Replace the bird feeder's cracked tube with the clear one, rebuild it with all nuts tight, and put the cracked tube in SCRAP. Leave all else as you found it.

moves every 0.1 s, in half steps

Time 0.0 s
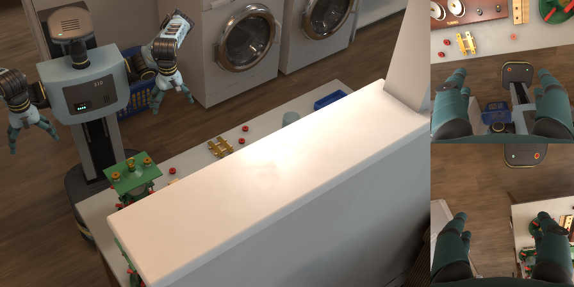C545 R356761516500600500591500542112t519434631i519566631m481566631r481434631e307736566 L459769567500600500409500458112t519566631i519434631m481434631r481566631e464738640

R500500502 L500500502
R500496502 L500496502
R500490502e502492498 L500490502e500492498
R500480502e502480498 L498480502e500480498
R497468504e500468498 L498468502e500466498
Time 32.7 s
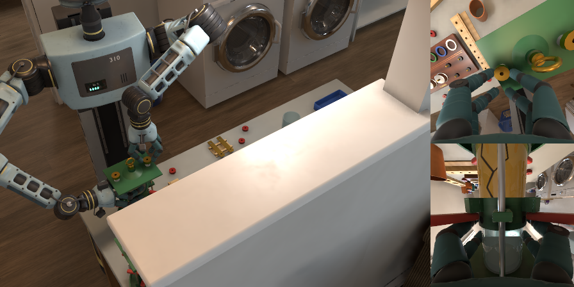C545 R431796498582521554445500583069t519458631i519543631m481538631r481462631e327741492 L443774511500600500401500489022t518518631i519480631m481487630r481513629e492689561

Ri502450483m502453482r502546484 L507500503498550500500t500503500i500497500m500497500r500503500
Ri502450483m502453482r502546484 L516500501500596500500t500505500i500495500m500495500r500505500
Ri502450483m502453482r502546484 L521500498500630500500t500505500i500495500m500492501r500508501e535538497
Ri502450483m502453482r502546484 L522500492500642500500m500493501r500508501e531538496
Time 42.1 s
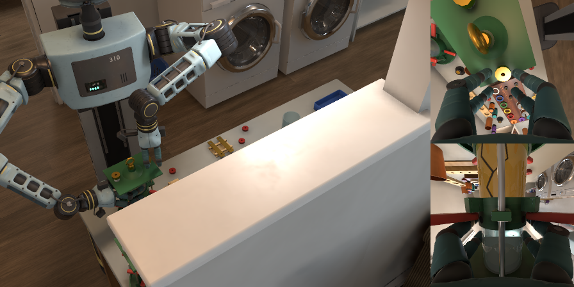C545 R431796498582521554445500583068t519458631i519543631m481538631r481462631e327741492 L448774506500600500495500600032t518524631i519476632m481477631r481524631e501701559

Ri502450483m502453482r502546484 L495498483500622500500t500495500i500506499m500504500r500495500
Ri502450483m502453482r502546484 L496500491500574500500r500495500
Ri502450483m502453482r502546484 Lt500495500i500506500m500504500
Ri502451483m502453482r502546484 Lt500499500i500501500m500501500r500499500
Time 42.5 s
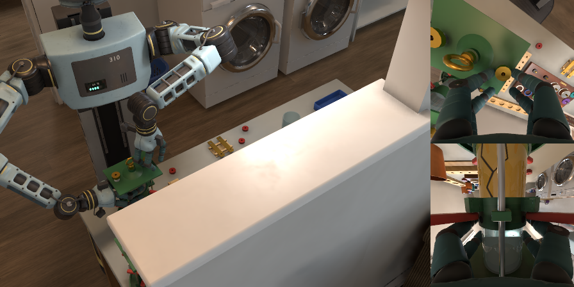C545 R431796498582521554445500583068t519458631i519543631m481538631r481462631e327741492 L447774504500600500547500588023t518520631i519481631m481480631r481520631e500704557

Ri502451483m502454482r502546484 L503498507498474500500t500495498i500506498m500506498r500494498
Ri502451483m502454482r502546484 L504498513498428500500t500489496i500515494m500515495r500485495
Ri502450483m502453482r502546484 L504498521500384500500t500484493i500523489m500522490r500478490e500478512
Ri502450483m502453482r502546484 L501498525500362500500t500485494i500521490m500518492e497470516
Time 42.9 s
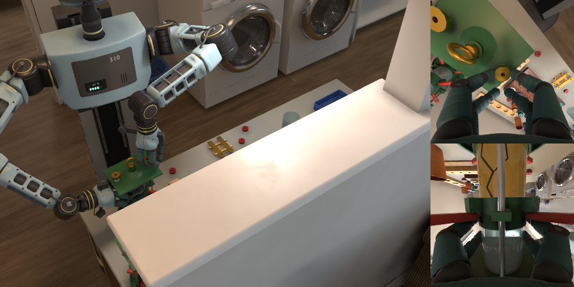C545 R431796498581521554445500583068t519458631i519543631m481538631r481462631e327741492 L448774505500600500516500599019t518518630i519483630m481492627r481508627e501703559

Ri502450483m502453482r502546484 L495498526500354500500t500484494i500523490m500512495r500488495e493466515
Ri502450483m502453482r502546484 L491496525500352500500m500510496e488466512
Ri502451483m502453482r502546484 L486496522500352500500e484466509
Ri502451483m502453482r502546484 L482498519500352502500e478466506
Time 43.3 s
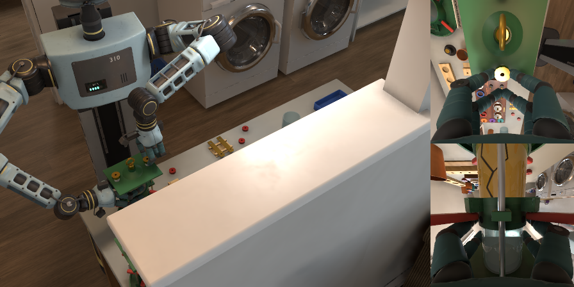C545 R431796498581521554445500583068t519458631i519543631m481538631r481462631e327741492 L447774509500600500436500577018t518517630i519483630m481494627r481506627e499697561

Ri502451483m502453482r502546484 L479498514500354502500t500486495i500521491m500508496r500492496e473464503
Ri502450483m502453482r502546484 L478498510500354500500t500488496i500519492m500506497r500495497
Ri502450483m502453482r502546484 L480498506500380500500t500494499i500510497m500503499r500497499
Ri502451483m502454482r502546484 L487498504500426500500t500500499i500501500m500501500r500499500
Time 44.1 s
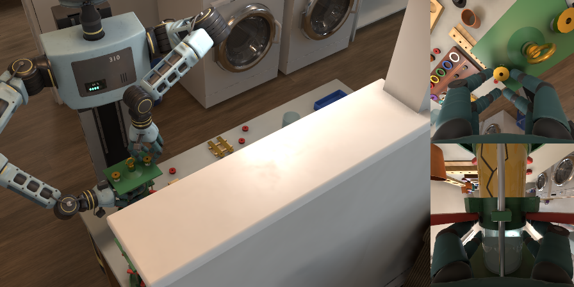C545 R431796498582521554445500583068t519458631i519543631m481538631r481462631e327741492 L444773511500600500403500523027t518521630i519478631m481490627r481510628e496692561

Ri502451483m502453482r502546484 L522500490500644500500i500497500m500488503r500512503e527536497
Ri502451483m502453482r502546484 L519500487500646500500t501501500i500499500m500491502e523538494
Ri502451483m502453482r502546484 L514500482500648500500m500494501r500505501e518538489
Ri502451483m502453482r502546484 L510500481500648500500t500501500m500497501r500503501e511536486
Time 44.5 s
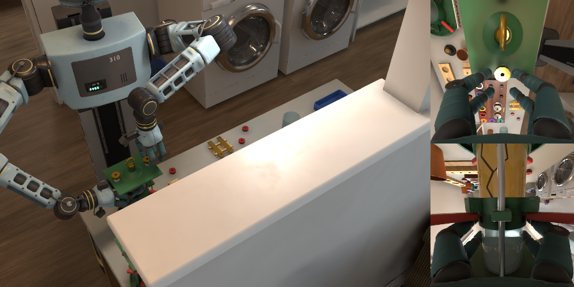C545 R431796498582521554445500583068t519458631i519543631m481538631r481462631e327741492 L447773508500600500454500589032t519524631i519475631m481478630r481522630e500698561

Ri502451483m502453482r502546484 L504500478500648500500m500498501e507534485
Ri502451483m502453482r502546484 L500500480500648500500e501532482
Ri502451483m502453482r502546484 L497498483500622500500t500495500i500504500m500504500r500496500
Ri502451483m502453482r502546484 L498498491500574500500r500495500
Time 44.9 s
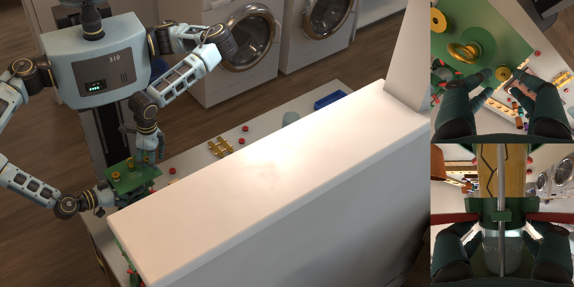C545 R431796498582521554445500583068t519458631i519543631m481538631r481462631e327741492 L448773504500600500535500594031t518523631i519476631m481477631r481523631e501704558

Ri502451483m502453482r502546484 Lt500495500i500504500m500505500r500495500
Ri502451483m502453482r502546484 Lt500501500i500504500m500504500
Ri502451483m502454482r502546484 L501500506498474500500t500499500i500501500m500501500r500499500
Ri502451483m502454482r502546484 L501500515498426500500t500495498i500506498m500506498r500493498
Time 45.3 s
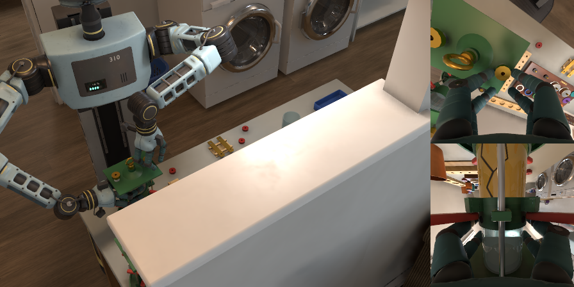C545 R431796498581521554445500583068t519458631i519543631m481538631r481462631e327741492 L447773504500600500545500589025t518521631i519480631m481482631r481518631e501704558

Ri502451483m502453482r502546484 L502500523500384500500t500489496i500513495m500513495r500486494e501478515
Ri502451483m502453482r502546484 L501498525500362500500t500485494i500520492m500520491r500480491e497470516
Ri502451483m502453482r503546484 L497498526500356500500t500485495i500521491m500518492r500482492e493468515
Ri502451483m502453482r503546484 L491496525500354500500m500511495r500490495e490468512
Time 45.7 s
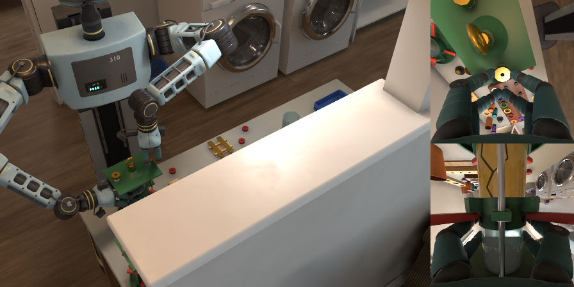C545 R431796498581521554445500583068t519458631i519543631m481538631r481462631e327741492 L448774507500600500474500597019t518518630i519483630m481494626r481505626e500700560

Ri502451483m502453482r503546484 L488496522500352500500t500485495i500522490m500511495r500490495e484466509
Ri502451483m502453482r503546484 L484498519500352502500e478464506
Ri502451483m502453482r503546484 L481498515500352502500m500510495
Ri502451483m502453482r503546484 L478498510500352500500t501487495i500521492m500509496r500491496
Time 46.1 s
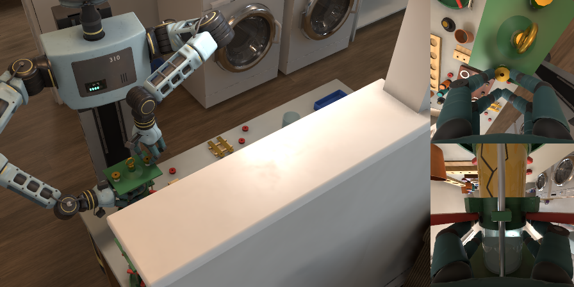C545 R431796498581521554445500583068t519458631i519543631m481538631r481462631e327741492 L445773510500600500410500543018t518517630i519482630m481494627r481505626e497694561

Ri502451483m502453482r503546484 L480498506500378500500t500493498i500511496m500505498r500495498
Ri502451483m502454482r503546484 L487498504500426500500t499500500i500500499m500500499r500500499
Ri502451483m502454482r503546484 L499498504500494500500t500502500i500498500m500498500r500502500
Ri502451483m502453482r503546484 L510498502500564500500t500504500i500497500m500496500r500504500e516514501
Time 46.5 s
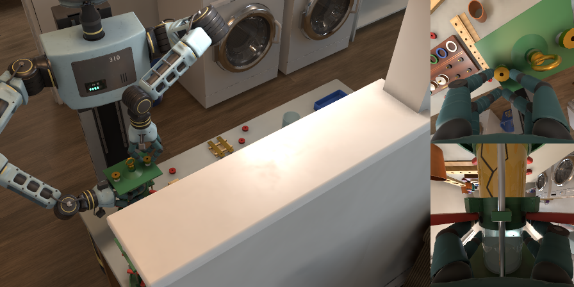C545 R431796498581521554445500583068t519458631i519543631m481538631r481462631e327741492 L443773511500600500400500493022t518518630i519480630m481492627r481507626e494691561

Ri503451483m502453482r503546484 L518498499500614500500t500505500i500497500m500496500r500504500e526526501
Ri503451483m502454482r503546484 L521498496500638500500t500504500e531534500
Ri503451483m502454482r503546484 L522500492500646500500t500501500e529538497
Ri503451483m502453482r503546484 L519500487500648500500t500501500m500492502r500509502e523538494
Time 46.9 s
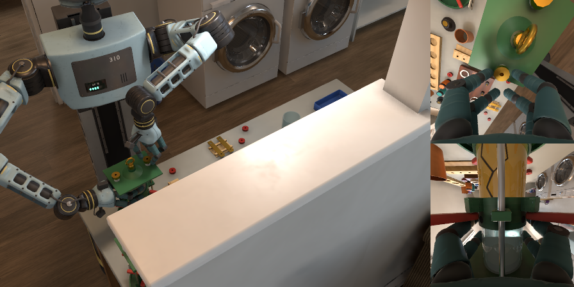C545 R431796498581521554445500583068t519458631i519543631m481538631r481462631e327741492 L446773510500600500421500561029t518523630i519477630m481489627r481510626e498696561

Ri503451483m502453482r503546484 L516500483500648500500m500490503r500511503e520538492
Ri503451483m502453482r503546484 L510500481500648500500t501501501i500499501m500490504r500511504e513538486
Ri503451483m503454482r503546484 L504500478500646500500m500493503e507534485
Ri503451483m503453482r503546484 L498500479500648500500r500505502e501532482
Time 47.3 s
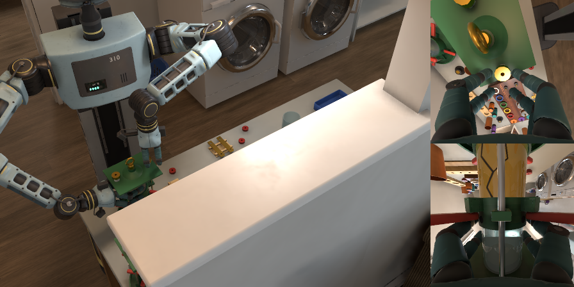C545 R431796498582521554445500583068t519458631i519543631m481538631r481462631e327741492 L448773506500600500495500600031t519523631i519476631m481479631r481521630e501702559

Ri503451483m503453482r503546484 L495498483500622500500t500495500i500505500m500504501r500497501e497524483
Ri503451483m503453482r503546484 L496498491498574500500m500505500
Ri503451483m503453482r503546484 Lt500495500i500505500
Ri503451483m503453482r503546484 Lt500498499i500502499m500503499r500498499
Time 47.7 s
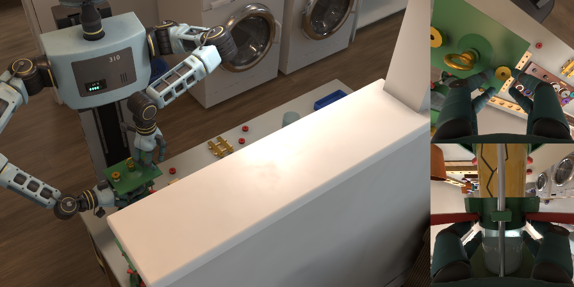C545 R431796498582521554445500583068t519458631i519543631m481538631r481462631e327741492 L447773504500600500547500588023t519520631i519480631m481482631r481519631e501704557

Ri503451483m503454482r503546484 L503500507500474500500t500493498i500509497m500509497r500491497
Ri503451483m503454482r503546484 L504500513500428500500t500488495i500517493m500517493r500484493
Ri503451483m503453482r503546484 L504498521500384500500t500489496i500515494m500514494r500486494e500478512
Ri503451483m503453482r503546484 L501498525500362502500t500487496i500516494m500511495r500489496e499470516
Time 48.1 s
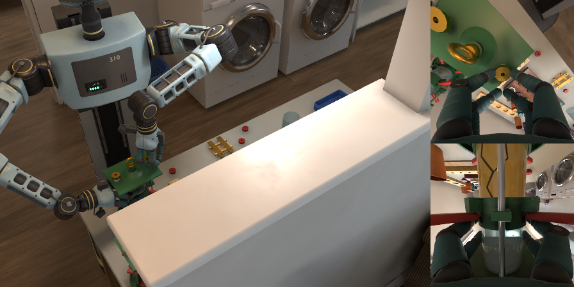C545 R431796498581521554445500583068t519458631i519543631m481538631r481462631e327741492 L448773505500600500516500599019t519518630i519483630m481494627r481507626e501703559

Ri503451483m503453482r503546484 L497498526500354502500t500486495i500518493m500508497r500492497e493468515
Ri503451483m503454482r503546484 L491498525500352500500t500485494i500521491m500510495r500490496e490468512
Ri503451483m503454482r503546484 L486498522500352500500t500485494e482468507
Ri503451483m503454482r503546484 L482498519500352500500t500487495i500520492m500508496r500492496e479466504
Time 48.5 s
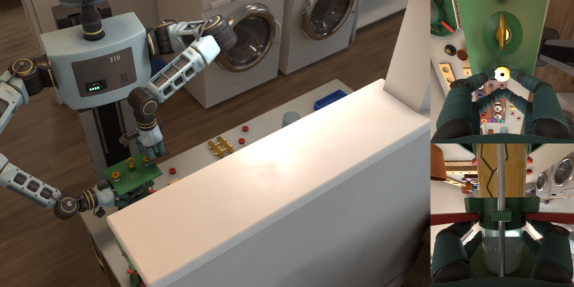C545 R431796498581521554445500583068t519458631i519543631m481538631r481462631e327741492 L447773509500600500436500577018t519517630i519483630m481495627r481506627e499697561

Ri503451483m503453482r503546484 L479498514500354500500t500488496i500518493m500507497r500494497e473464503
Ri503451483m503453482r503546484 L478498510500354500500t500489497i500517494m500505498r500495498e467464500
Ri503451483m503453482r503546484 L480498506500378500500t500490497i500516494r500496498e470470498
Ri503451483m503454482r503546484 L487498504500424502500t500491497i500515495m500504499r500497499
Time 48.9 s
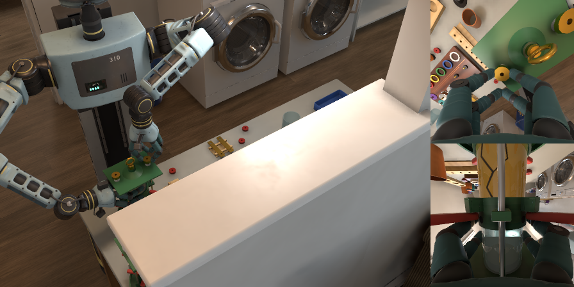C545 R431796498581521554445500583068t519458631i519543631m481538631r481462631e327741492 L443773511500600500400500504019t518517631i519482631m481494627r481506627e494691561

Ri503451483m503454482r503546484 Lt500493498i500513496m500501500r500499500
Ri503451483m503453482r503546484 Lt500495499i500510497m500498501r500502501
Ri503451483m503453482r503546484 Lt500496499i500508497m500497501r500504501
Ri503451483m503454482r503546484 Lt500498500i500505499m500494502r500507502
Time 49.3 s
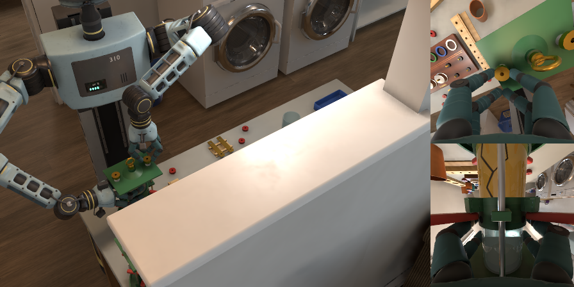C545 R431796498581521554445500583068t519458631i519543631m481538631r481462631e327741492 L443773511500600500401500489020t518518631i519482631m481492628r481508628e493690561

Ri503451483m503454482r503546484 Lt500498499i500503499m500496501r500504501
Ri503451483m503454482r503546484 Lt500499500i500502500m500501500r500499500
Ri503451483m503453482r503546484 L501500504500508500500t500501500i500499500m500502499r500497499
Ri503451483m503453482r503546484 L507500503500550500500t500503500i500497500m500500499r500500499
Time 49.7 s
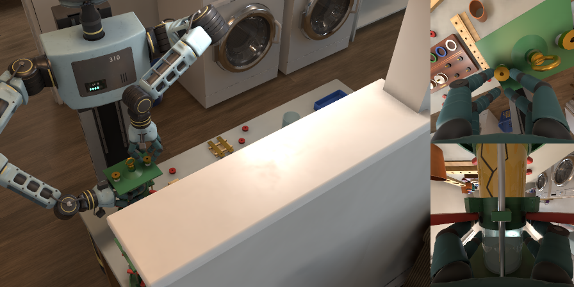C545 R431796498581521554445500583068t519458631i519543631m481538631r481462631e327741492 L443773511500600500400500490022t518518631i519480631m481491629r481511629e494690561

Ri503451483m503454482r503546484 L516500501500596500500t500505500i500495500m500496500r500503500
Ri503451483m503454482r503546484 L521500498500630500500t500505500i500494500m500489502r500510502e529536497
Ri503451483m503454482r503546484 L522500492498642500500i500497500m500488502r500511502e527536497
Ri503451483m503453482r503546484 L520500490498646500500i500500499m500490502r500509502e522534494
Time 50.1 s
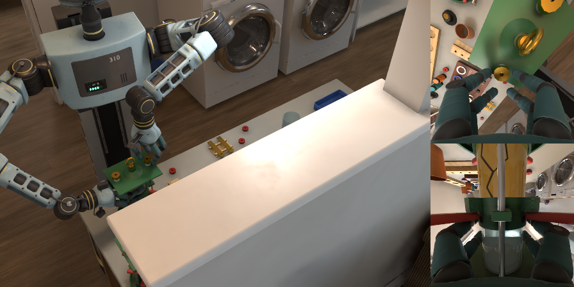C545 R431796498581521554445500583068t519458631i519543631m481538631r481462631e327741492 L445773510500600500415500552033t518524631i519475631m481483630r481517630e498695561

Ri503451483m503453482r503546484 L515500485500648500500i500501500m500494501r500506501e518536491
Ri503451483m503454482r503546484 L512500482500648500500m500496501e511536486
Ri503451483m503454482r503546484 L508500481500648498500r500502501e509536485
Ri503451483m503454482r503546484 L502498480498648500500e503532482
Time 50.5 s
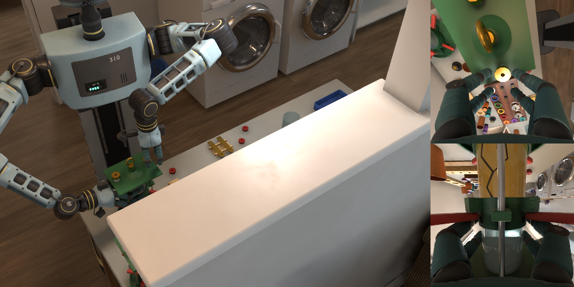C545 R431796498581521554445500583068t519458631i519543631m481538631r481462631e327741492 L448773507500600500485500599032t518524631i519476631m481477631r481523631e501701560

Ri503451483m503453482r503546484 L498498481498640500500t500495500i500505500m500504500r500496501e499530482
Ri503451483m503453482r503546484 L496500487500598500500m500505500e498520487
Ri503451483m503453482r503546484 Lt500495500i500505500r500495500
Ri503451483m503454482r503546484 Lt500499500i500502500m500501500r500498500
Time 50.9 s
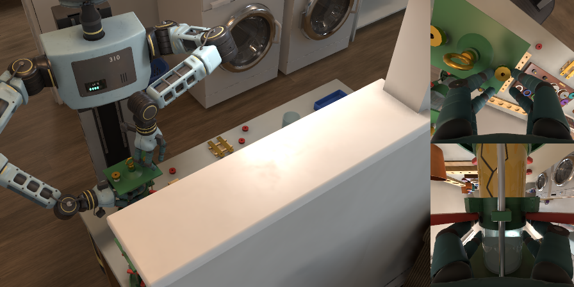C545 R431796498582521554445500583068t519458631i519543631m481538631r481462631e327741492 L447773504500600500547500589024t518520631i519480631m481480631r481520631e501705558

Ri503451483m503454482r503546484 L500498502500494500500t500495498i500507498m500506498r500493497
Ri503451483m503454482r503546484 L502498509500452500500t500489496i500516494m500515495r500485494
Ri503451483m503453482r503546484 L503498517498404500500t500484493i500523489m500522490r500477489
Ri503451483m503453482r503546484 L504498523498370500500i500522490r500482492e501474516
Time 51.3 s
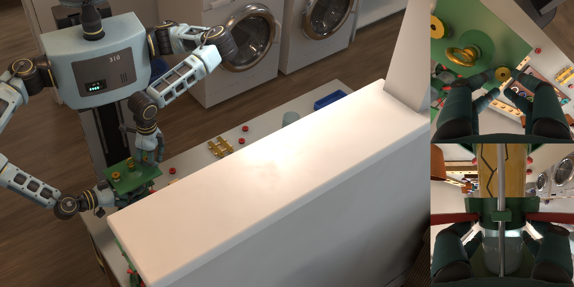C545 R431796498581521554445500583068t519458631i519543631m481538631r481462631e327741492 L448773505500600500526500597020t518519631i519483630m481492627r481507626e501704558

Ri503451483m503454482r503546484 L499498526500356500500t500483494i500523490m500512495r500488495e497468516
Ri503451483m503454482r503546484 L493496525500354500500e491466513
Ri503451483m503454482r503546484 L489496524500352500500e486466510
Ri503451483m503453482r503546484 L484498521500352500500t501485494m500510495r500491495e482466507
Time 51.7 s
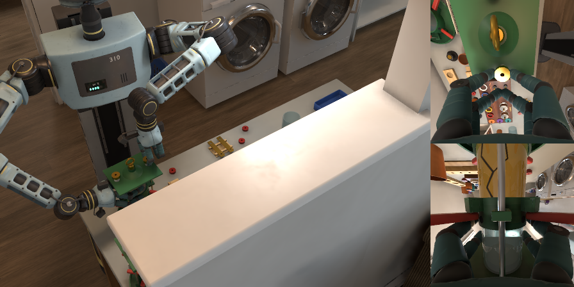C545 R431796498581521554445500583068t519458631i519543631m481538631r481462631e327741492 L447773509500600500445500583019t518517630i519482631m481494627r481505627e500698561

Ri503451483m503453482r503546484 L481498517500352502500t501488496i500520492m500507497r500494497e477466504
Ri503451483m503454482r503546484 L479498512500354502500t500490497i500517494m500504498r500497498e471464501
Ri503451483m503454482r503546484 L478498508500362500500t500493498i500512496m500502499r500498499e467466500
Ri503451483m503454482r503546484 L485498505500402500500t500497500i500504499m500501500r500499500
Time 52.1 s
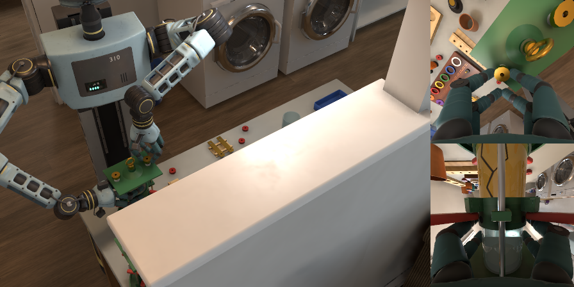C545 R431796498581521554445500583068t519458631i519543631m481538631r481462631e327741492 L444773511500600500401500513020t518518631i519481631m481493627r481506627e495692561

Ri503451483m503453482r503546484 L491498504500454500500t500501500i500499500m500499500r500501500
Ri503451483m503454482r503546484 L504498503500526500500t500503500i500498500m500497500r500502500
Ri503451483m503454482r503546484 L514500503500582500500t500505499i500496499m500495500r500504500
Ri503451483m503454482r503546484 L520500500500616500500t500506500i500496499m500489502r500512502e529532499
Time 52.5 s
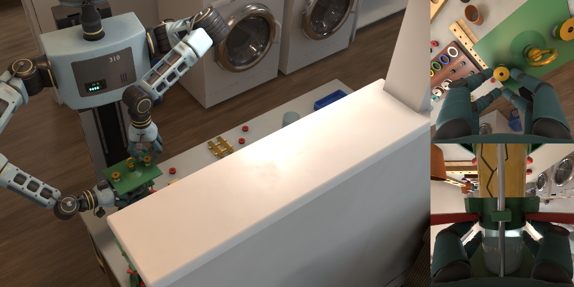C545 R431796498581521554445500583068t519458631i519543631m481538631r481462631e327741492 L443773511500600500401500510026t519521631i519478631m481490628r481508627e495692561

Ri503451483m503454482r503546484 L519500496500622500500t500499501i500502500m500493504r500509504e527530499
Ri503451483m503453482r503546484 L513498496500588500500t500495499i500509498m500502501r500500501
Ri503451483m503454482r503546484 Lt500496500i500504500m500498502r500502502
Ri503451483m503454482r503546484 Li500502500m500499500r500502501
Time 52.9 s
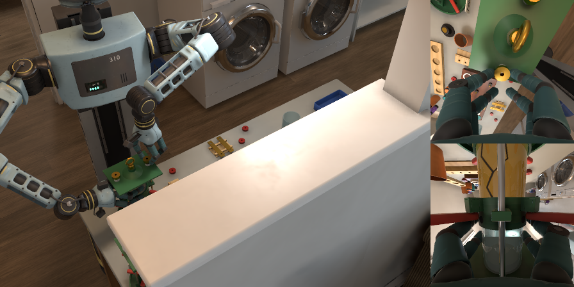C545 R431796498581521554445500583068t519458631i519543631m481538631r481462631e327741492 L446773510500600500421500561022t519519630i519481630m481486630r481514630e499696561

Ri503451483m503453482r503546484 L499500504500494500500t500495499i500508498m500507498r500494498
Rt499534494i503451483m503454482r503546484 L495500507500456500500t500489496i500517493m500517493r500484493
Ri503451483m503454482r503546484 L488500508500414500500t500485494i500523490m500522490r500478490
Ri503451482m503453481r503546483 L482498509498384500500t500487495i500521491m500515492r500485493e474470499
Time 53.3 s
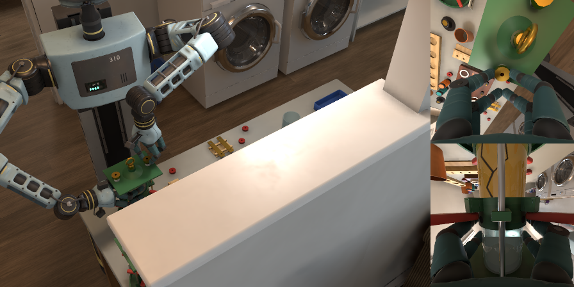C545 R431796498581521554445500583068t519458631i519543631m481538631r481462631e327741492 L445773510500600500410500544018t519517630i519482630m481495627r481506627e498695561

Ri503451482m503453481r503546483 L480498506498380500500m500511495e469466500
Ri503451482m503454481r503546483 L487498504498414500500t500488496i500519492m500510495r500490496
Ri503451483m503454482r503546483 L493498503500454500500t500489496i500518493m500509496r500491496
Ri503451483m503454482r503546483 L497498504t500490497i500517494m500508497r500493497
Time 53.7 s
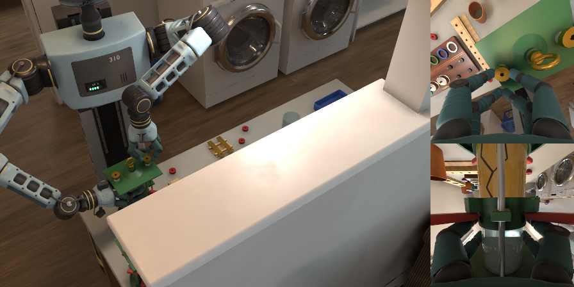C545 R431796498581521554445500583068t518458631i519543631m481538631r481462631e327741492 L443773511500600500400500491018t519517630i519482630m481495627r481506627e494690561

Ri503451483m503454482r503546483 Lt500491497i500515494m500506497r500494497
Ri503451483m503454482r503546483 Lt500492498i500514495m500505498r500495498
Ri503451483m503454482r503546483 Lt500493498i500512496m500503498r500497499
Ri503451483m503454482r503546483 L499496504t500495499i500510497m500501499r500499500
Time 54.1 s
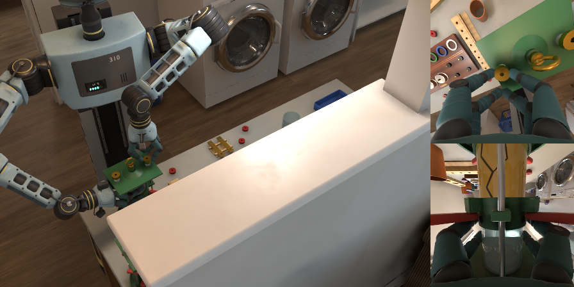C545 R431796498581521554445500583068t518458631i519543631m481538631r481462631e327741492 L443773511500600500401500489019t519517630i519482630m481494628r481506628e493690561

Ri503451483m503454482r503546483 L499490504t500496499i500508498m500499500r500501500
Ri503451483m503454482r503546483 L500486502t500497499i500507498m500499501r500502501
Ri503451483m503454482r503546483 L500486502i500506498m500498501r500503501
Ri503451483m503454482r503546483 L502490502t500498499i500505498m500498501r500503501
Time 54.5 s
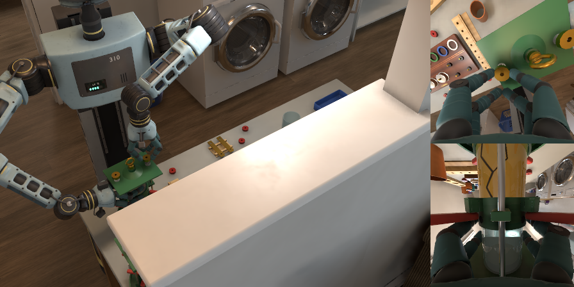C545 R431796498581521554445500583068t518458631i519543631m481538631r481462631e327741492 L442771511500600500401500489020t519518631i519481631m481492629r481508628e493690562

Ri503451483m503454482r503546483 Li500505499m500498501
Ri503451483m503454482r503546483 Lt500497499i500506498m500499500r500501500
Ri503451483m503454482r503546483 Lt500494498i500510497m500504498r500496498
Ri503451483m503454482r503546483 Lt500491498i500514496m500508497r500492497
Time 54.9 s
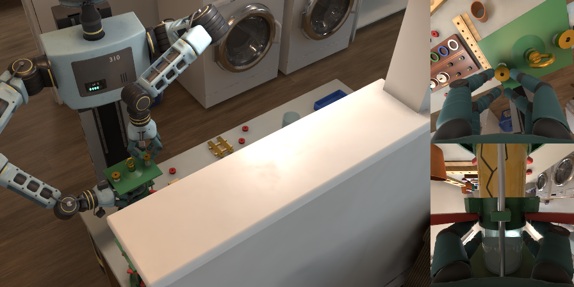C545 R431796498581521554445500583068t518458631i519543631m481538631r481462631e327741492 L443771511500600500401500489020t519518630i519482631m481491629r481510629e494690562

Ri503451483m503454482r503546483 Lt500491497i500515495m500508496r500491497
Ri503451483m503454482r503546483 Li500514495r500494498
Ri503451483m503454482r503546483 Lt500494498i500511496m500502499r500498499
Ri503451483m503454482r503546483 Lt500496499i500508498m500499501r500501501
Ri503451483m503454482r503546483 Lt500497499i500506498m500497501r500503501
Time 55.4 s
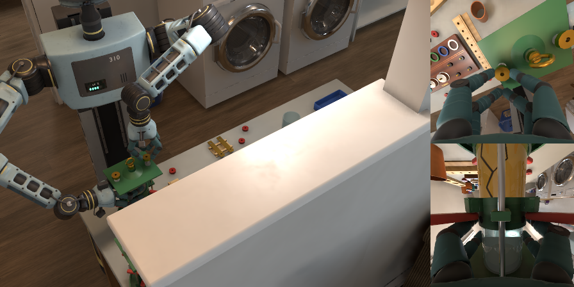C545 R431796498581521554445500583068t518458631i519543631m481538631r481462631e327741492 L443771511500600500401500490020t519518631i519482631m481493628r481508628e494690562

Ri503451483m503454482r503546483 Lt500498500i500504499m500496502r500504502
Ri503451483m503454482r503546483 Li500503499m500496501r500504501
Ri503451483m503454482r503546483 Lt500499500i500502499m500496501r500504501
Ri503451483m503454482r503546483 Lm500497501r500503501
Ri503451483m503454482r503546483 Lr500503501
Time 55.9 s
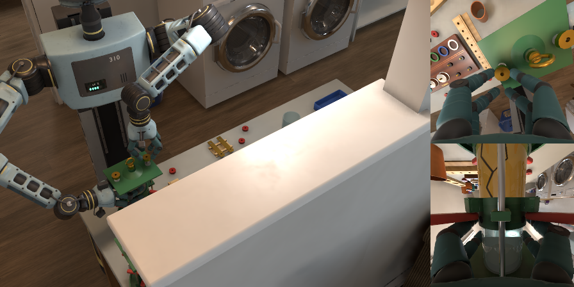C545 R431796498581521554445500583068t518458631i519543631m481538631r481462631e327741492 L443771511500600500401500490021t519518631i519481631m481488630r481512630e494690562

Ri503451483m503454482r503546483 L499500504t500497499i500504499m500501500r500499500
Ri503451483m503454482r503546483 L491500513i500505499m500502499r500498499
Ri503451483m503454482r503546483 L483500523500498500500t500496499i500506498m500503499r500497499
Ri503451483m503454482r503546483 L475500534
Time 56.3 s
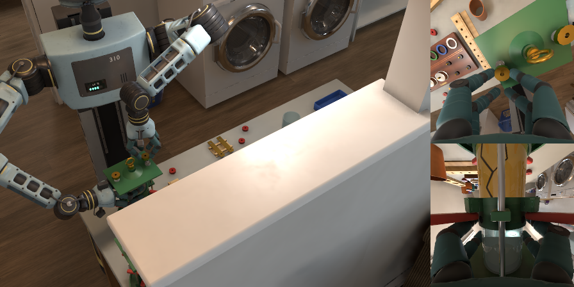C545 R431796498581521554445500583068t518458631i519543631m481538631r481462631e327741492 L441771513500600500401500489020t519518631i519481631m481490629r481511630e493689562

Ri503451483m503454482r503546483 L472504537i500505499m500501500
Ri503451483m503454482r503546483 L478516528t500497499i500504499r500501500
Ri503451483m503454482r503546483 L486526518t500498500m500498501
Rt500534493i503451483m503454482r503546483 L497528507i500503499r500502501
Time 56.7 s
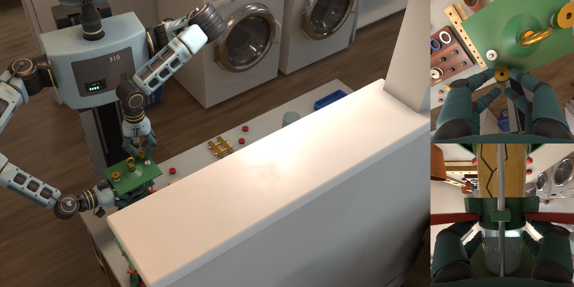C545 R431796498581521554445500583068t518458631i519543631m481538631r481462631e327741492 L437774517500600500401500489021t519518631i519481631m481490630r481511629e492689562

Ri503451483m503454482r503546483 L499520504t500499500m500498501r500502501
Ri503451483m503454482r503546483 L500510502500500502500i500502500m500498501
Rt499534493i503451483m503454482r503546483
Ri503451483m503454482r503546483 Lr500501500
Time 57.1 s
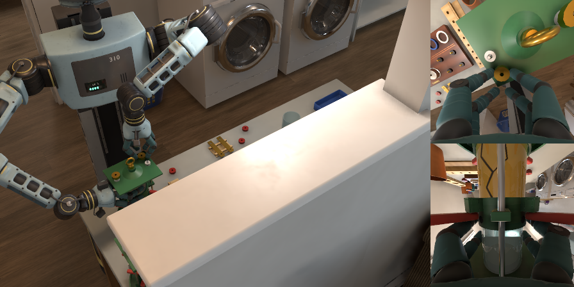C545 R431796498581522554445500583068t519458631i519543631m481538631r481462631e327741492 L437776517500600500401500489021t519518631i519480631m481488631r481513630e492690561

Ri503451483m503454482r503546483 Lm500499500
Ri503451483m503454482r503546483 Li500502499r500501500
Ri503451483m503454482r503546483 L501500504m500499500
Ri503451483m503454482r503546483
Ri503451483m503454482r503546483
Ri503451483m503454482r503546483 Li500501500
Ri503451483m503454482r503546483 Lt500499500i500500501
Ri503451483m503454482r503546483 L500498502t500502500i500498500m500498500r500502500
Ri503451483m503454482r503546483 L500494502500498500500t500505500i500496500m500496500r500505500
